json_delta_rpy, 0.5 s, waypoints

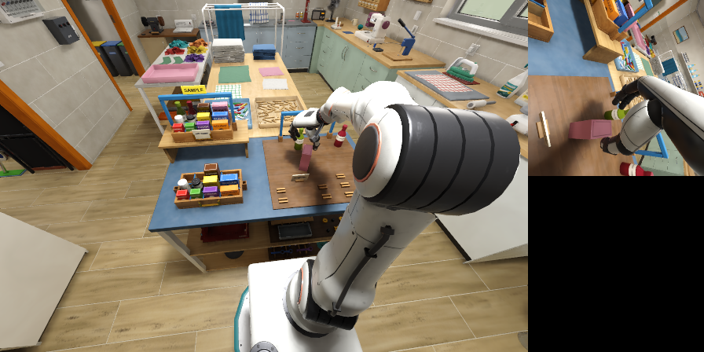R 644 -117 166, 20 -27 -94, 81 59 0, 86, tips 21 12 177, 34 120 178, 9 120 178, -14 57 94, -30 56 84. Base. Camera 18 147 686, 64 -7 -76, -11 -99 0

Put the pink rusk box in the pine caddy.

{"arm": {"position": {"x": -6.8, "y": -17.3, "z": 0.1}, "rotation": {"roll": 15.7, "pitch": 9.8, "yaw": 30.9}, "thumb": {"thumb_x": 0.0, "thumb_y": 0.1, "thumb_z": 0.0}, "index": {"index_x": 0.0, "index_y": 0.2, "index_z": 0.0}, "middle": {"middle_x": 0.0, "middle_y": -0.1, "middle_z": 0.0}, "ring": {"ring_x": -0.1, "ring_y": -0.4, "ring_z": 0.0}, "little": {"little_x": 0.4, "little_y": -0.1, "little_z": 0.1}}, "base": {"forward": -0.1, "left": 0.1, "turn_left": 0.0}}
